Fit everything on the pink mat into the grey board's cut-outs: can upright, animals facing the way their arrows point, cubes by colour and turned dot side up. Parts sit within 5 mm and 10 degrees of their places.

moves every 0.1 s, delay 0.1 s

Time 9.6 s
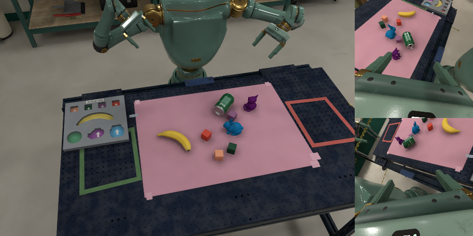C551 R459728559568565465436529429110e393758590 L598733541436565459453509588110e655742617

hold
R500498501
R500494501e498493505 L500501500e500497503
R500489501e497487509 Le499494506
R499485502e497483510 Le499490509
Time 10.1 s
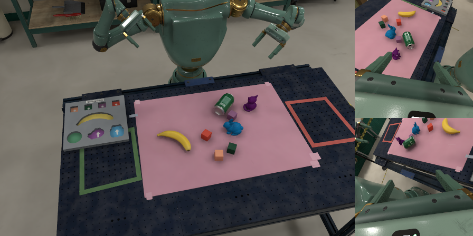C551 R459726559568565465436529429110e392755592 L598734541436565459453508588110e655741618

R499483502e497481509 Le499489509
R500482500e497479509 Le499488510
R500482500e497480508 L500500501e499488509
R500484500e498482507 Le499488508
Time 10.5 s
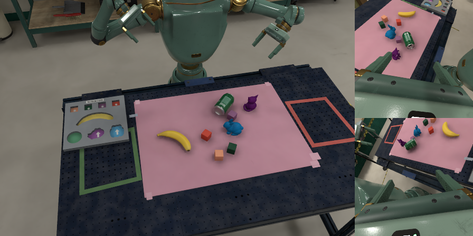C551 R459718559568565465436529429110e391746596 L598733541436565459453509588110e655736622

R500487500e498485505 Le499491506
R500491500e498489504 L500499500
R500496500e499494503
hold
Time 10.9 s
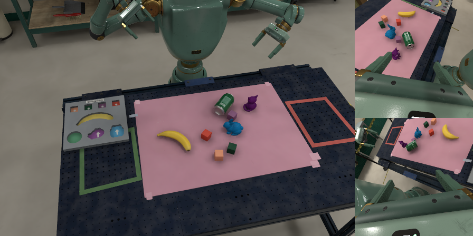C551 R459715559568565465436529429110e390742598 L598733541436565459453508588110e654733624

R500499500
hold
hold
R499499493499502501500 L499504495
R497499483498504503500 L498509488501499500500
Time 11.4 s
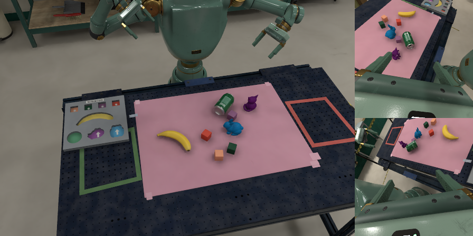C551 R459715558567565464435529430110e390741598 L597734541436565459453509588110e654733623

R497502468497506505500 L496518478502499500500
R498505456495508505500 L495526469503499500460
R502510449495509505500 L494532464503498500460
R507515447495508505500 L494536463503498499460
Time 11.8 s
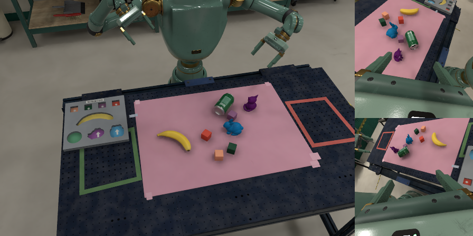C551 R458717541558568455426520436110e388733597 L596744529436566461451505587081e650738613

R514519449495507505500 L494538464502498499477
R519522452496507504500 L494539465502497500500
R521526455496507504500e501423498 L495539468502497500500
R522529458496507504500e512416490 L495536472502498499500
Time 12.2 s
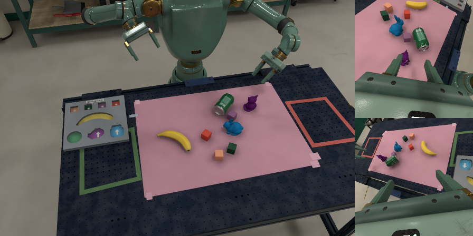C551 R465727520547569446419510443110e386709596 L593760514437568462449502586058e642744603

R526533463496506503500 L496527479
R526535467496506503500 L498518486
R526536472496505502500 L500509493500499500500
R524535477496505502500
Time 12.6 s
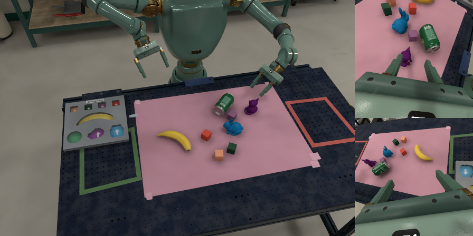C551 R475742505539569439414503449110e398685582 L592769507438569462448501586058e638746598

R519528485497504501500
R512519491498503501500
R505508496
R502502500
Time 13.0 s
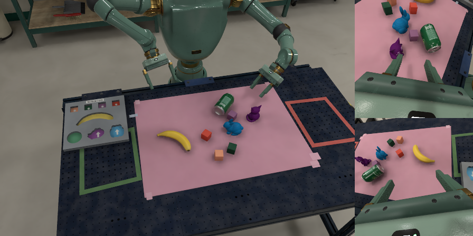C551 R481751501535568436412500452110e405685572 L592769507438569462448501585058e638746598

hold
hold
L500498491
L501497480
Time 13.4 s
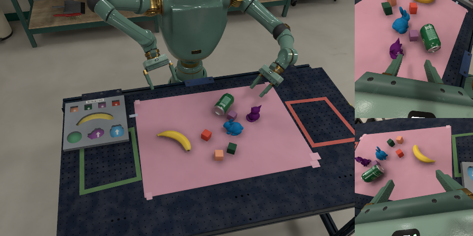C551 R482751501535568436412500452110e405686572 L592769506438569462448501585058e637746597

L501499468500499500500
L501504461
L498513465
L495521475
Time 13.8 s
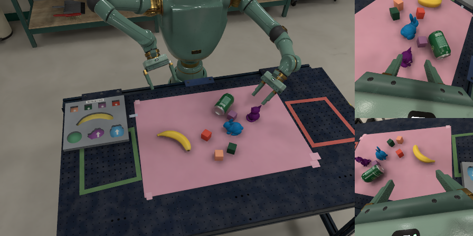C551 R481751501535568436412500452110e405686572 L592771492438569462448500585058e628742585

L493525486
L492523493
L494517497
L496510499
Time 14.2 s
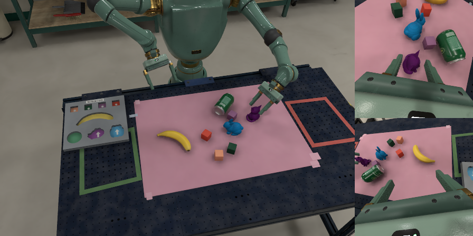C551 R482751501535568436412500452110e405686572 L589780488438569462447500585058e622744581

L499504499
hold
hold
L500499501500500500462
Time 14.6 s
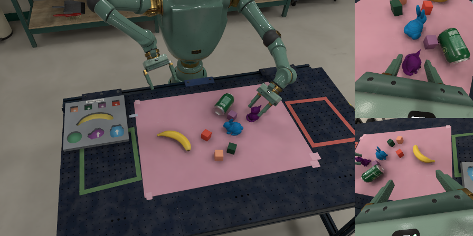C551 R482751501535568436412500452110e405686572 L589781487439569461447501585058e621745581

hold
hold
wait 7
L500494501
L500487501
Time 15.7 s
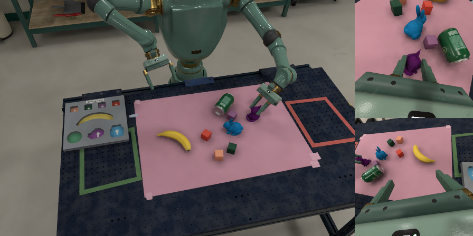C551 R481751501535568436412500452110e405686572 L589781487439569462447501585038e621745581

L500476501
L500466501
L500456501
L500451501e505481496
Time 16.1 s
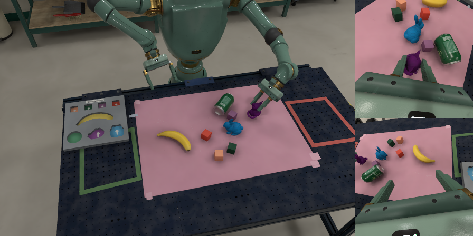C551 R482751501535568436412500452110e405686572 L589770488439569461447501585038e624739581

L500449501
L500452500
L500462500
L500475500
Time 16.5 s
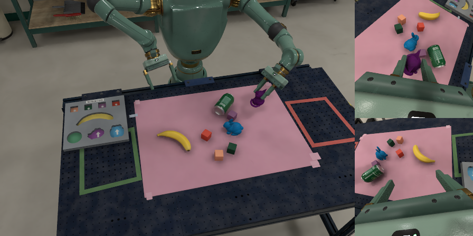C551 R481751501535568436412500452110e405686572 L589750488439569461447501585038e625730579

L499487500
hold
L500500501
hold
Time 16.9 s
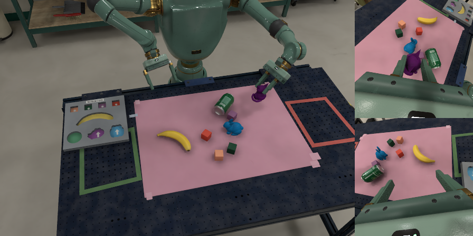C551 R481751501535568436412500452110e405686572 L589745488439569462447501585038e625728578

hold
hold
B501498499
B503492496
B507483492
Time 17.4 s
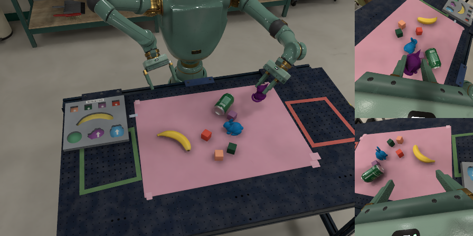C551 R481751501535568436412500452110e403686572 L589745487438569462448501585038e624728577

B510473488
B513464484
B516457480
B519450477
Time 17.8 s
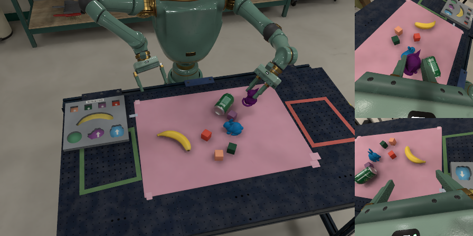C551 R464751495532568434410500456110e387686570 L571746478437569464451500587038e608728565

B521444474
B522440472
B524436471
B524435471
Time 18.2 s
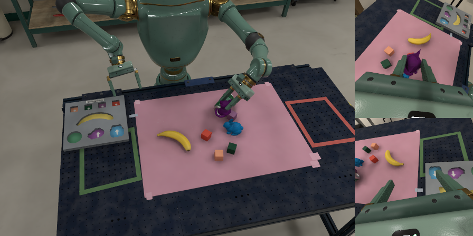C551 R431751487527568432407500463110e359686567 L536746461434569469458500591038e578728544

B524435471
B523437471
B522440472
B520445475
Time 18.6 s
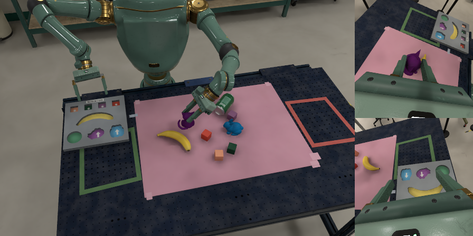C551 R393751480521568430404500471110e329686566 L495746446432569475466500594038e545728525

B518451478
B516458481
B514465484
B510474488
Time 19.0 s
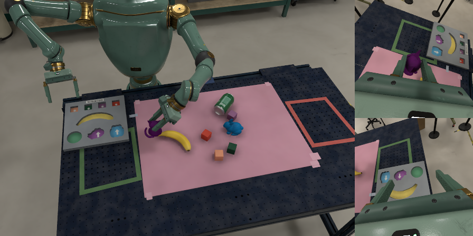C551 R364751478517568429403500477110e308686567 L465745437431569479472501596038e522728514

B506484492
B503493496
hold
hold
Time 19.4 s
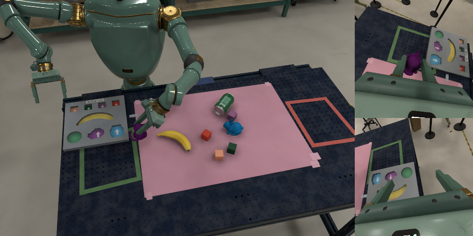C551 R356751478516568428402500479110e303686568 L455745434430569480473501596038e516728511

hold
hold
hold
hold
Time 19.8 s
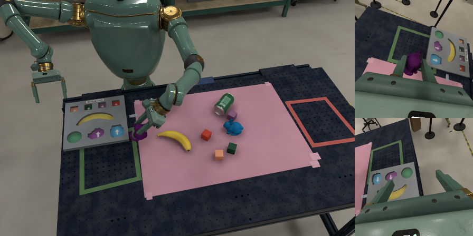C551 R356751477516568428402500479110e303686568 L456745434430569480473501596038e516728511

L494500505500499500500
L486502511
L476504518500497500500
L467506524500496500500
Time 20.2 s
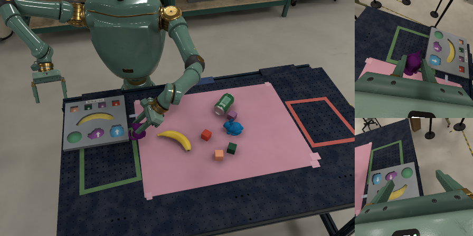C551 R356751477515568428402500479110e303686568 L452746437431569479472501596038e517732512

L461510529500496500500
L459514531500496501500
L458517531500496501500
L459520530500496500500
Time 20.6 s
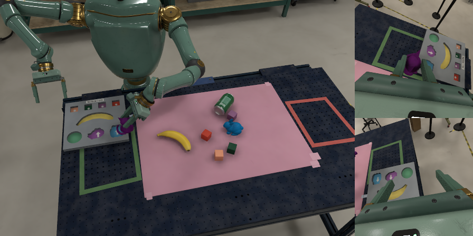C551 R356751477516568428402500479110e303686568 L436751449432569475466500594038e517740515

L460523530500496500500e485524504
L461524529500496500500
L464525527500496501500
L467524524500497501500
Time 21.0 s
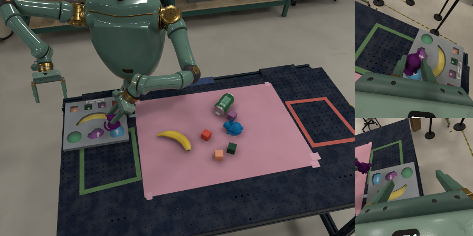C551 R356751477515568428402500479110e303686568 L419761461434569471460501592038e510750516

L476519518500497500500
L484513512
L493506506
L498502503
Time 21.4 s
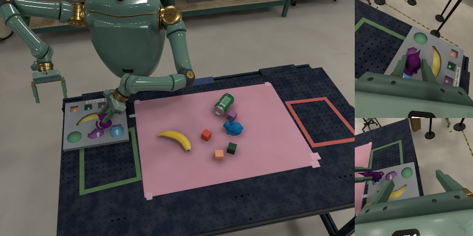C551 R356751477515568428402500479110e303686568 L409769467435569469457501590038e506754518

hold
hold
L495501497
L489504494
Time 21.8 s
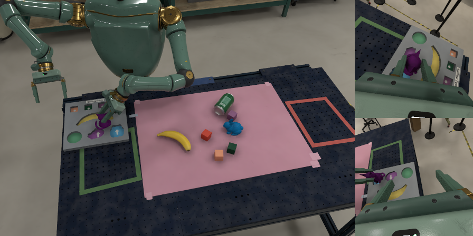C551 R356751478515568428402500479110e303686568 L409769467435569469457500590038e505754517

L482509490
L478513488500499500500
L482515491
L489515495
